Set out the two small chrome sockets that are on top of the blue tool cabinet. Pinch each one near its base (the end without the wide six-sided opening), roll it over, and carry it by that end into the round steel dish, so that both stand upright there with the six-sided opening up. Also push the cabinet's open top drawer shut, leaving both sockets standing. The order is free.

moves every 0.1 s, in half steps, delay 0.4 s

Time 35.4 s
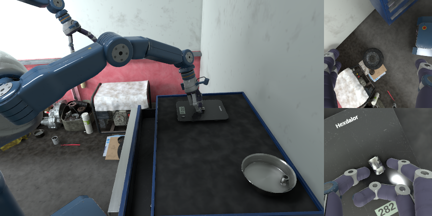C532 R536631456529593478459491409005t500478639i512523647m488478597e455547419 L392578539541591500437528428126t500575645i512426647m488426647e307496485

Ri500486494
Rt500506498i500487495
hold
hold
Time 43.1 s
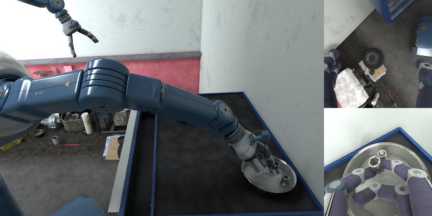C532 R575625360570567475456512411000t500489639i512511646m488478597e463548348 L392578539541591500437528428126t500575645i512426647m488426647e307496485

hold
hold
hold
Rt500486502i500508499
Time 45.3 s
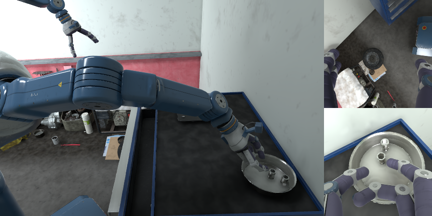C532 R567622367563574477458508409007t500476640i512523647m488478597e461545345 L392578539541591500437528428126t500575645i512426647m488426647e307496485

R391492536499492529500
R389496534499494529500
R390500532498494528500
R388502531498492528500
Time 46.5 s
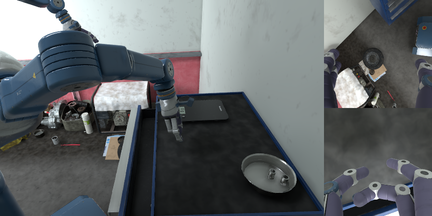C532 R506620398520597484477488403007t500476640i512523647m488478597e452531340 L393578539541591500437528428126t500575645i512426647m488426647e307496485

R392528516498494524500
R392530516498494524500
R394532514500494525500
R394534514500494525500
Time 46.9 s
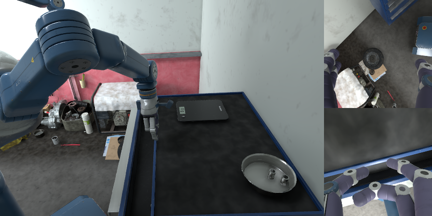C532 R485624405505599484484485402007t500476640i512523647m488478597e450524347 L393578539541591500437528428126t500575645i512426647m488426647e307496485

R397534511501494523500
R403538512501494521500
R411542510500494518500
R437552506501498513500
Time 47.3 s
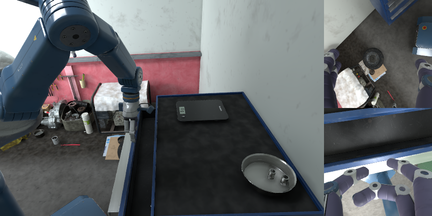C532 R463630411490598483492482402007t500476640i512523647m488478597e448515361 L392578540541591500437528428126t500575645i512426647m488426647e307495485

R467560501503500507500
R487558495501500504500
R498548489
R500528490
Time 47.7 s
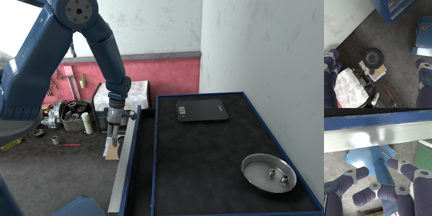C532 R444638414478596482500481402007t500476640i512523647m488478597e443509384 L392578539541591500437528428126t500575645i512426647m488426647e307495485

hold
hold
hold
R525498491
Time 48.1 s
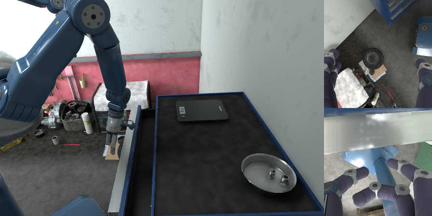C532 R441649415476595482500482402007t500476640i512523647m488478597e446515397 L393578539541591500437528428126t500575645i512426647m488426647e307496485

R549498491
R564498488
R568498489
R574498492i500501500
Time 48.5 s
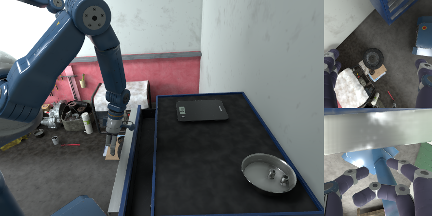C532 R441649415476595482500482402007t500476640i512523647m488478597e446516397 L392578539541591500437528428126t500575645i512426647m488426647e307496485

R572500492i500503500
R563498492i500504500
R551498491i500505500
R537498492i500505500
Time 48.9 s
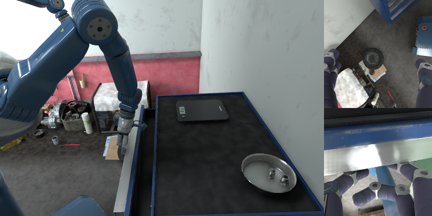C532 R453649415476595483500482402007t500476640i512521647m488478597e452520388 L392578539541591500437528428126t500575645i512426647m488426647e307496485

R528498492
R527496492i500503501
R525498491500500500500i500501501
R514498491i500500501
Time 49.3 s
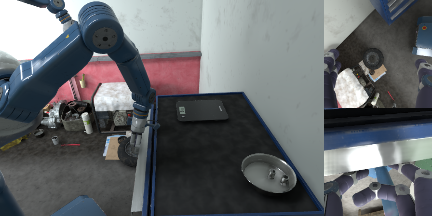C532 R466650415476595483500482402008t500476640i512523646m488478597e456524383 L393578540541591500437528428126t500575645i512426647m488426647e307496485

Ri500497500
hold
R496496493
R494496492t500490504i500521500m500513524
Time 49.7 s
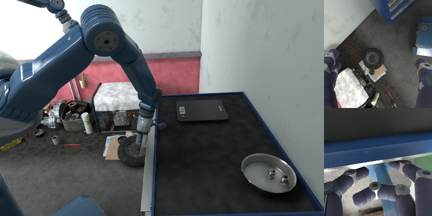C532 R470649415476595483500482402009t500476640i512526647m488478597e458526383 L392578540541591500437528428126t500575645i512426647m488426647e307496485

R479490491t500470505i500533500m500570550
R463478489t500457505i500544499m500588545
R457454490t500464502i500531499m500575523
R459430490t500478500m500544500
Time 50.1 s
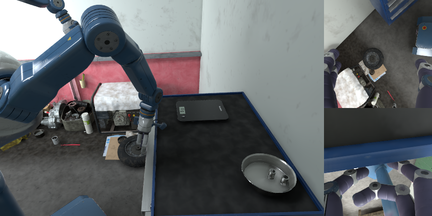C532 R471649416476595483500482402008t500476640i512524647m488478598e458526383 L392578540541591500437528428126t500575645i512426647m488426647e307496485

R467414490t500488499i500509499m500519497
R476410490
R484412490
R486416491
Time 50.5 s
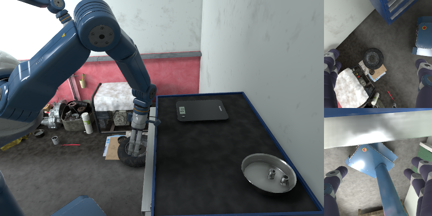C532 R464643416476596483500482402114t500433647i512568648m488561649e455522381 L393578540541591500437528428126t500575645i512426647m488426647e307496485

R487432493
R489452493
R496474493
hold
